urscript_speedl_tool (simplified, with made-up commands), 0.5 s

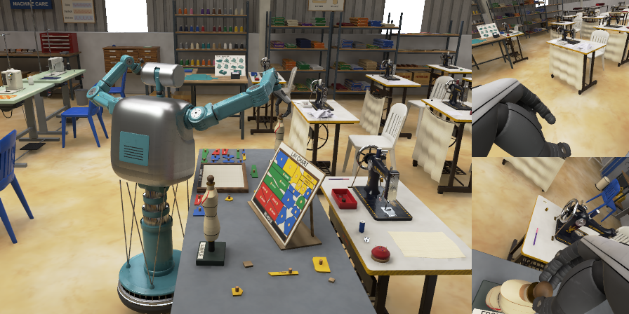R 256 539 2263, -18 98 8, 91 19 -36, 19, tips 14 28 124, 23 61 125, 7 61 124. L -505 444 2632, 55 82 -16, -27 0 -96, 19, tips 15 -23 124, 16 -71 125, 7 -43 74. Base. Camera 854, 0 33 94, 100 -1 0

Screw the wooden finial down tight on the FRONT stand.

right: speedl(in_tool([-0.006, -0.002, 0.001, 0.00, 0.35, 1.82]), a=5)
right: rq_move(246)
right: set_thumb([0.001, 0.003, 0.000])
right: set_index([0.000, 0.000, 0.000])
right: set_middle([0.000, 0.000, 0.000])
left: speedl(in_tool([0.000, 0.000, 0.000, 0.00, 0.00, 0.00]), a=5)
left: rq_move(204)
left: set_thumb([0.000, 0.000, 0.000])
left: set_index([0.000, 0.000, 0.000])
left: set_middle([0.000, 0.000, 0.000])
set_base([0.000, 0.000, 0.000])
